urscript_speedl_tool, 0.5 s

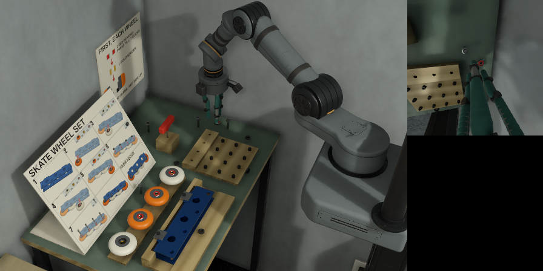R 53 1248 1539, 4 100 8, -28 -7 96, 30. Base. Camera 1304, 1 66 75, 100 -1 0

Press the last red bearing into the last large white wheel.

speedl(in_tool([-0.026, 0.028, 0.050, -0.01, -0.02, -0.28]), a=5)
rq_move(196)
set_base([0.000, 0.000, 0.000])
